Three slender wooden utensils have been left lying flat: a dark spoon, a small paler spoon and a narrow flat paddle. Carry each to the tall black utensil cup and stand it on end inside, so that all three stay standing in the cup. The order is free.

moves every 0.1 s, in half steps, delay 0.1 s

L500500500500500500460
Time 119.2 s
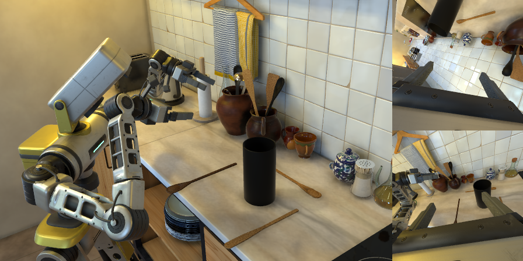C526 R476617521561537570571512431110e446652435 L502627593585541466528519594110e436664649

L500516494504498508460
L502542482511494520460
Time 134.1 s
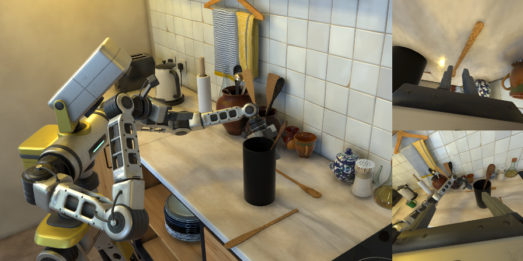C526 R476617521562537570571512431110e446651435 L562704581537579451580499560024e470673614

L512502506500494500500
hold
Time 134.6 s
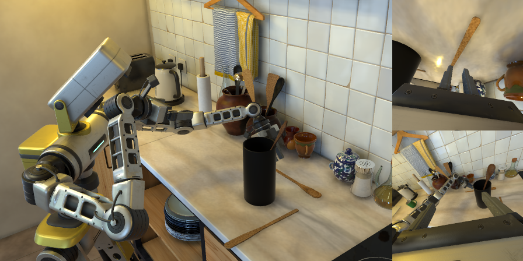C526 R476617521561537570571512431110e446651435 L565704582538579453578500563024e472671611

L500518500500500500520
L498534500
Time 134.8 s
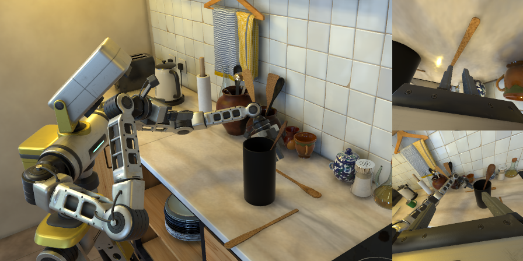C526 R476617521561537570571512431110e446651435 L565705582538579453578500563024e472671611

L496542500
L496542500
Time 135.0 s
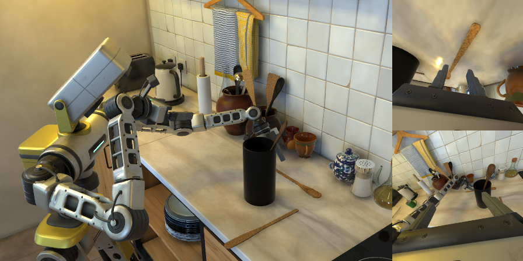C526 R476617521561537570571512431110e446652435 L564709582538579453578500563044e472672610

L496536498
L496526498
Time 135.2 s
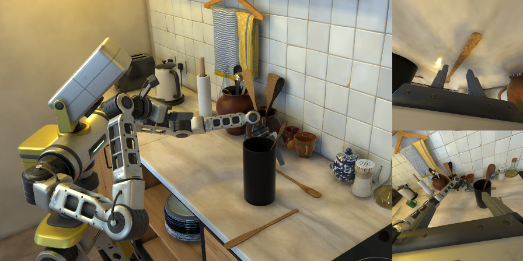C526 R476617521561537570571512431110e446651435 L564714582538579453578500563044e471674610

L498512500
hold
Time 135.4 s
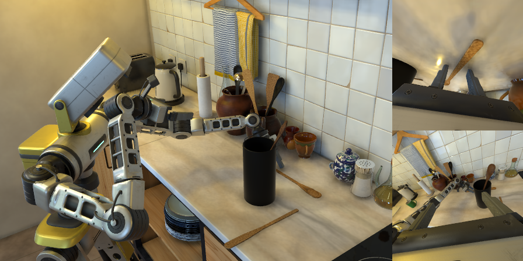C526 R476617521561537570571512431110e446651435 L564716582538579453578500563044e471675610

hold
L500504502500500500460
L500504502500500500460
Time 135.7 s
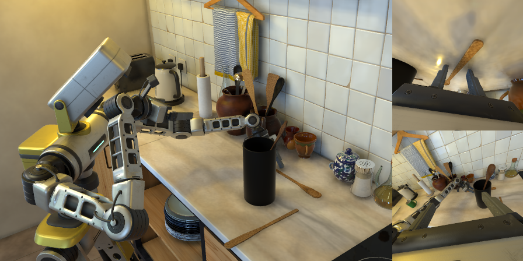C526 R476617521561537570571512431110e446651435 L564716582538579452578500563044e470675610

L500504502502500500467
hold
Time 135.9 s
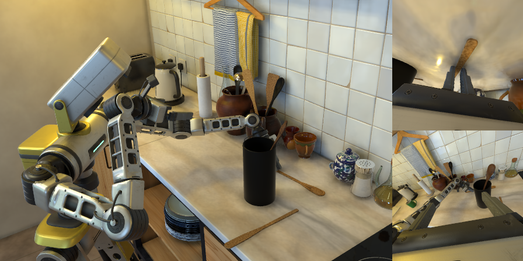C526 R476617521562537570571512431110e446651435 L564716582539579452578500563014e470676610

hold
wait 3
L502476502
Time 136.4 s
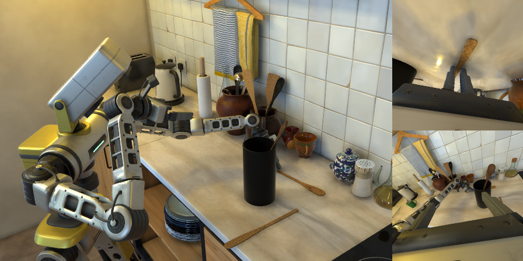C526 R476617521561537570571512431110e446652435 L564716582539579453578500563013e470676610

L504444502498500500500
L504408502
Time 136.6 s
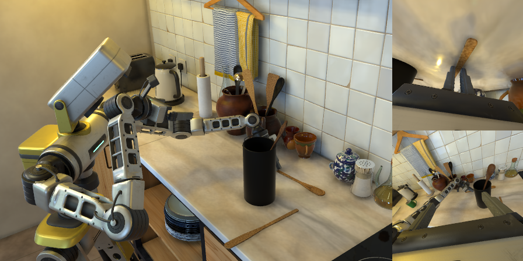C526 R476617521561537570571512431110e446652435 L563716582538579453578500563013e470675610

L502388500498498498500
L502376500500500496500e512450512
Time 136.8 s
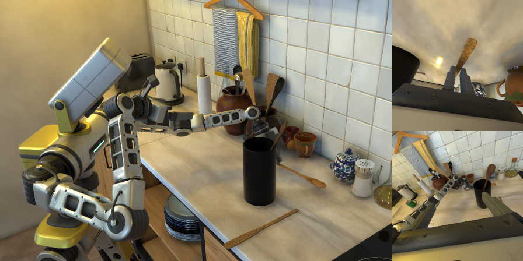C526 R476617521561537570571512431110e446652435 L564705582539579452578500563013e471672611

L502374498500502494500e514444508
L500372492502504492500
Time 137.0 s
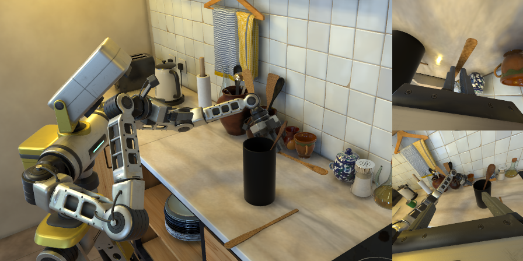C526 R476617521561537570571512431110e446651435 L564695582540578452577499563013e473667613

L496372488504506490500
L493372482508508486500
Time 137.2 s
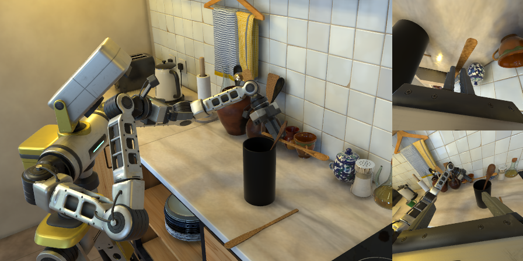C526 R476617521561537570571512431110e446652435 L564681582541578452578497562013e474660613

L489374478512512482500
L485378470517516480500
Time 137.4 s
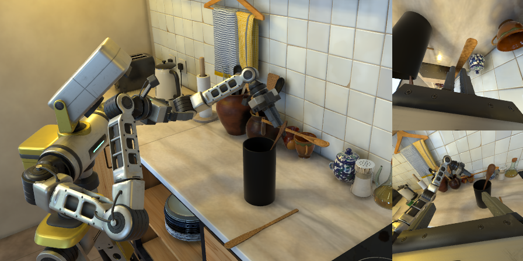C526 R476617521561537570571512431110e446651435 L564663580544577454580490560013e476654612

L483380464521518479500
L477384455525520475500
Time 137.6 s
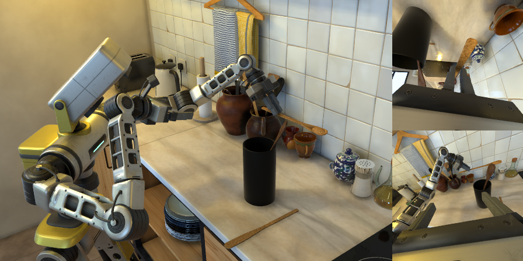C526 R476617521561537570571512431110e446651435 L562649577547576456582481554013e477648610

L473390449531526471500e503442478
L471402447539532467500e501442480
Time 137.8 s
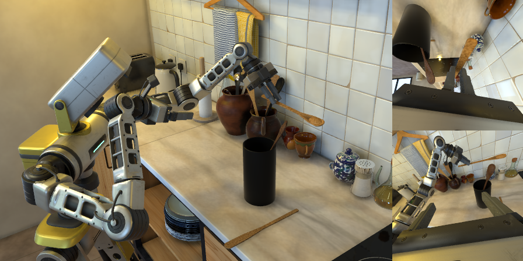C526 R476617521561537570571512431110e446651435 L560639574550576458583472548013e478641607

L471414447541536467500
L473432451543540471500
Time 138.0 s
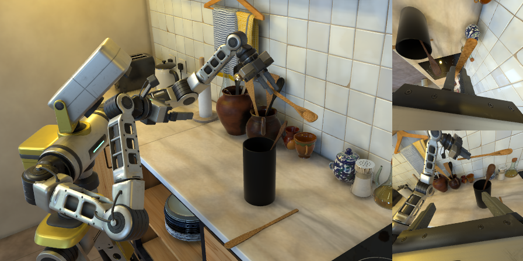C526 R476617521561537570571512431110e446651435 L557627568554575463583456534013e478635604

L477448459545542473500
L481460463543542473500
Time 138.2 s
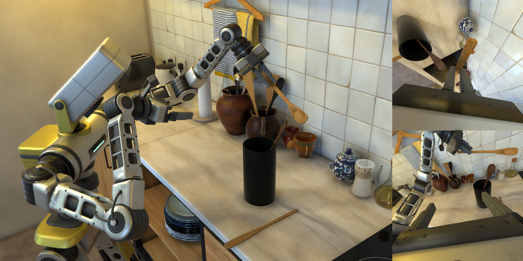C526 R476617521561537570571512431110e446651435 L554619562559574467581442513013e478630601

L483466468541542475500
L483472470543542477500
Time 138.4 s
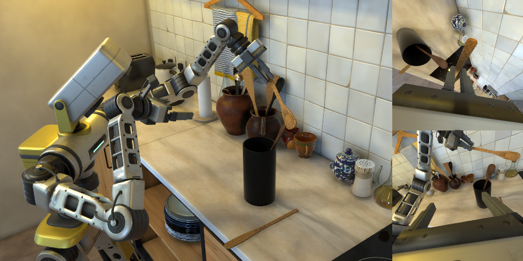C526 R476617521561537570571512431110e446651435 L551612557562573470572433484013e478627599

L485478472543542479500
L487482474543540479500
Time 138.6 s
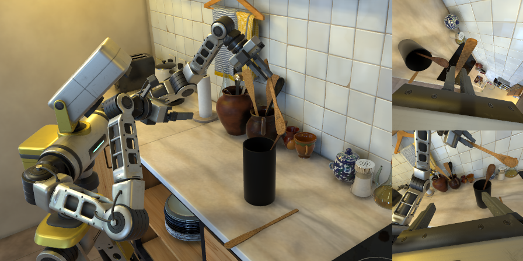C526 R476617521561537570571512431110e446651435 L550610554563572472565431467013e477624598

L487484476543540481500
L487488478543542481500
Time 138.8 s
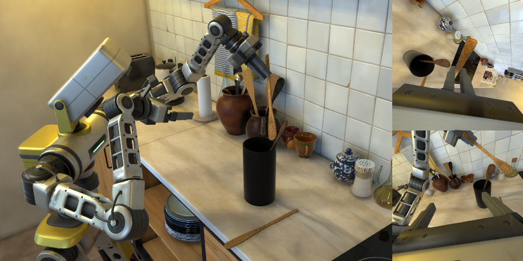C526 R476617521561537570571512431110e446651435 L548607550565572474549435442013e477623596

L487490478543542481500
L489492480540540483500
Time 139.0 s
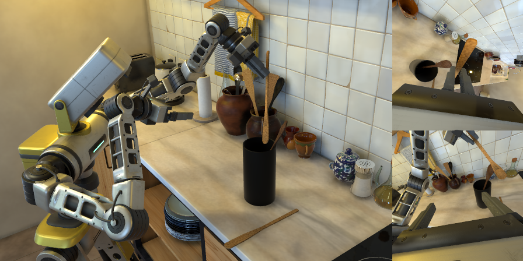C526 R476617521561537570571512431110e446651435 L546606548566571476534443425013e477621595

L489494480540540483500
L489496480542540483500
